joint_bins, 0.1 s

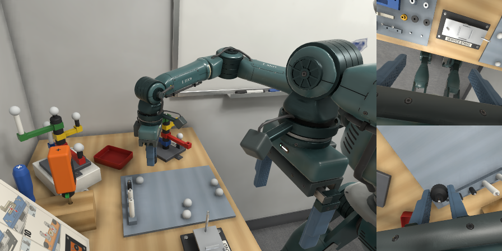R joints 101 46 -106 77 -81 84 -132, 545 -313 108, 0 0 -100, 33 94 0, 29. L joints 117 27 -92 98 -65 97 -108, 414 78 271, 0 0 -100, 0 -100 0, 110. Torso joints 331. Base. Camera 645 306 555, -28 -84 -47, -96 29 5

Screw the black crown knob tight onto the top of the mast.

133 138 129 131 127 134 126 3 128 128 128 128 128 128 128 255 128 128 128 128
